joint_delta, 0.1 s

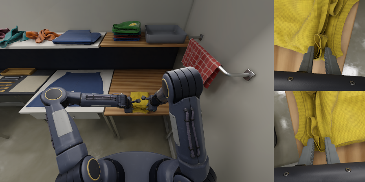R joints -38 49 -40 109 60 25 -132, 495 -86 799, 27 27 -93, 96 -7 26, 20. L joints 25 63 55 113 -104 53 1, 496 42 799, 41 -22 -89, -91 -10 -39, 20. Torso joints 454. Base. Head 0 47. Camera 53 1 1467, 68 0 -73, 0 -100 0

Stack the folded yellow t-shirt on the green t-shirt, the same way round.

R484502480504469537533500 L503493504515519501497500 B500500500
